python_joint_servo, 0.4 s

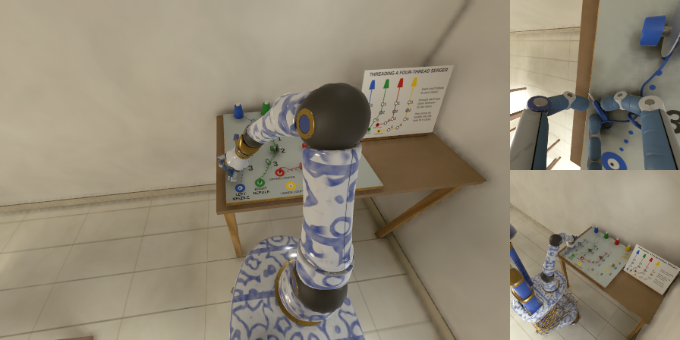R joints 0 23 16 117 34 28 100, 498 198 785, 19 42 -89, -37 -81 -46, 20, tips 0 -18 133, 16 9 132, -16 9 132. Torso joints 367. Base. Head -6 51. Camera 15 142 1385, 62 -7 -78, -11 -99 0
arm.servo_j([0.005, 0.393, 0.279, 2.036, 0.589, 0.491, 1.746])
arm.gripper.move(0.020)
arm.move_thumb(0.000, -0.018, 0.133)
arm.move_index(0.016, 0.009, 0.132)
arm.move_middle(-0.016, 0.009, 0.132)
torso.move(0.367)
base.move(0.000, 0.000, 0.000)
head.move(-0.113, 0.897)

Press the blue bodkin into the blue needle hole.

arm.servo_j([0.005, 0.391, 0.278, 2.037, 0.589, 0.493, 1.747])
arm.gripper.move(0.012)
arm.move_thumb(0.000, -0.013, 0.133)
arm.move_index(0.012, 0.007, 0.132)
arm.move_middle(-0.011, 0.006, 0.132)
head.move(-0.111, 0.897)
